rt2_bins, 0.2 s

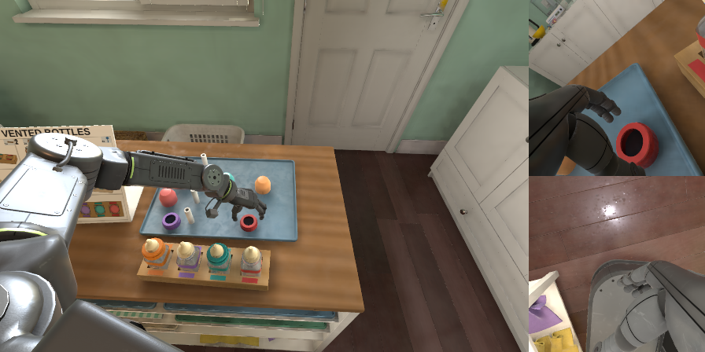R 181 -242 505, 47 68 -56, -40 -40 -83, 81, tips 13 -10 103, 18 89 104, 3 90 105, -11 90 102, -24 88 86. L 505 236 808, 0 0 -100, -50 86 0, 64, tips 13 -1 105, 20 -78 105, 5 -77 106, -8 -34 56, -18 -33 50. Base. Head 22 48. Camera 125 30 1469, 62 25 -74, 38 -93 0

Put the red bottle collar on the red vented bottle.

0 128 128 128 128 128 128 0 128 128 128 128 128 128 128 128 128 128 128 128 128 128 128 128 128 115 128 128 128 51 128 128 128 128 128 128 128 128 128 128 128 128 128 128 128 128 128 128 128 128
